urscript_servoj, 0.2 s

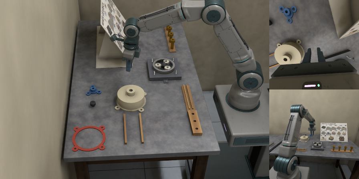R joints 11 28 0 86 -1 62 7, 611 -105 100, 7 -3 -100, -29 -96 1, 20. Torso joints 410. Base. Camera 657 1277 1161, -4 -75 -66, -100 5 0
servoj([0.1833, 0.4801, 0.0001, 1.5081, -0.0163, 1.0774, 0.1141])
rq_move(208)
set_torso([0.410])
set_base([0.000, 0.000, 0.0000])

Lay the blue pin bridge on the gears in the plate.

servoj([0.1544, 0.6058, 0.0246, 1.2951, -0.0290, 1.1263, 0.0776])
set_base([0.000, 0.000, -0.0002])
